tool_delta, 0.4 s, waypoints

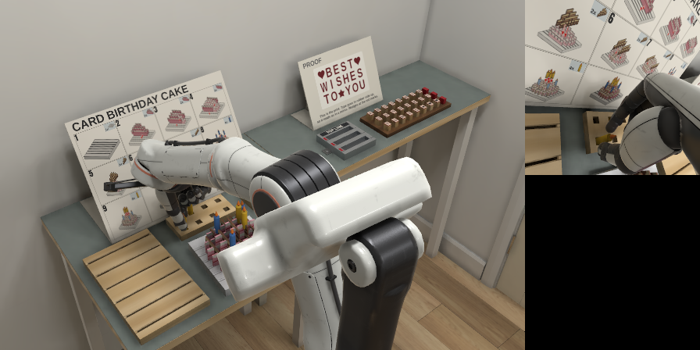R -185 918 994, 13 99 -1, 0 1 100, 7, tips 21 46 177, 23 87 178, 8 62 106, -14 57 94, -30 56 84. Base. Camera 973, 0 62 78, 100 0 0

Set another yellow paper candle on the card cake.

R500500501500500500494t500505500i500496500m501500500r500500500l500501499 B500500500
